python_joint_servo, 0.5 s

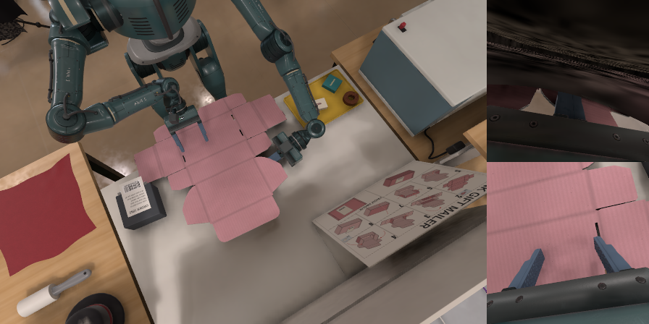R joints 88 27 -120 128 29 -86 119, 418 -94 900, 67 -4 -74, -7 -100 0, 80. L joints 58 15 -56 25 136 -76 75, 613 78 897, 8 -97 -22, 100 8 -1, 0. Torso joints 421. Base. Camera 845 -88 1826, -29 11 -95, 48 87 -4
right.servo_j([1.536, 0.470, -2.093, 2.230, 0.502, -1.493, 2.085])
right.gripper.move(0.080)
left.servo_j([1.017, 0.263, -0.973, 0.435, 2.373, -1.328, 1.305])
left.gripper.move(0.000)
torso.move(0.421)
base.move(0.000, 0.000, 0.000)

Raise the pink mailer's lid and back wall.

right.servo_j([1.473, 0.441, -2.157, 2.150, 0.387, -1.464, 2.128])
left.servo_j([1.023, 0.251, -0.973, 0.408, 2.374, -1.338, 1.296])
